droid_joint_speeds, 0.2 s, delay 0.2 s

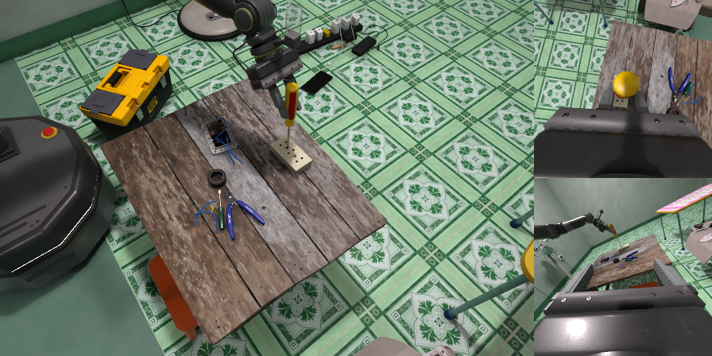R joints 45 0 50 90 -85 114, 617 50 558, -9 99 -7, 94 6 -34, 110. L joints -4 77 72 91 -48 -21, 480 697 520, 59 3 -81, 6 -100 0, 27. Torso joints 311. Camera 880 339 1080, -43 31 -85, 59 81 0

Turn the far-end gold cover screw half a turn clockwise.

[0.00, 0.00, 0.00, 0.00, 0.00, 0.00, 0.00, 0.29, -0.27, 0.39, -1.63, -0.60, 2.19, 1.00, 0.000]
